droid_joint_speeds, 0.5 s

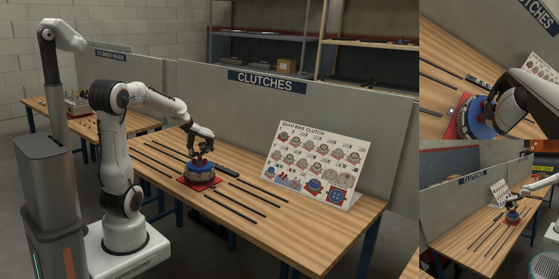R joints -24 -9 124 -45 41 44, 543 156 117, 3 -1 -100, 99 -12 3, 0, tips 25 52 153, 26 80 156, 9 62 103, -14 57 91, -30 56 82. Torso joints 389. Base. Camera -380 -932 755, 62 69 -36, 75 -66 2

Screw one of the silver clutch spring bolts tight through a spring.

[-0.13, 0.40, -0.52, -0.25, 1.18, 0.77, 1.00, 0.003, 0.012, -0.007, 0.004, -0.010, -0.006, 0.000, 0.000, -0.013, -0.002, 0.002, -0.012, 0.000, 0.004, -0.010, 0.000, 0.000, 0.000, 0.000]
